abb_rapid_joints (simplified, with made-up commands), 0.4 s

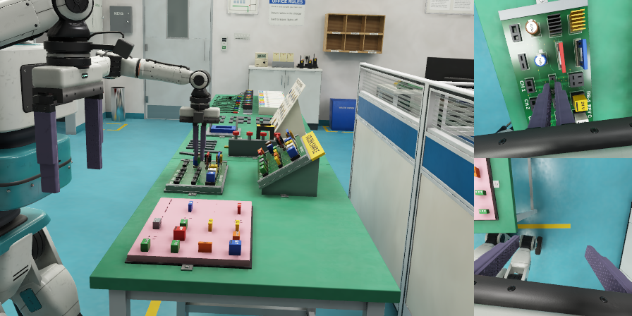R joints 111 66 -82 117 -69 110 -126, 360 -301 1061, 0 0 -100, 0 -100 0, 128. L joints 66 98 -74 92 93 -82 -88, 321 603 875, 0 0 -100, 99 15 0, 8. Torso joints 333. Base. Camera 753 -1013 1280, -18 96 -24, 98 19 3
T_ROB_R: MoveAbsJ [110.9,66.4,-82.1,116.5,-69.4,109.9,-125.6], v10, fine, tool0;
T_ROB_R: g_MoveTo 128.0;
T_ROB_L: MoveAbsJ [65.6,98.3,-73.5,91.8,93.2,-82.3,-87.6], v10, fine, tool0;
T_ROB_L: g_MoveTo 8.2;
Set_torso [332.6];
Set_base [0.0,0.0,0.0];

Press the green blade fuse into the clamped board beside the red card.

T_ROB_L: MoveAbsJ [65.3,97.9,-73.7,91.5,93.0,-82.1,-87.5], v10, fine, tool0;
T_ROB_L: g_MoveTo 0.2;
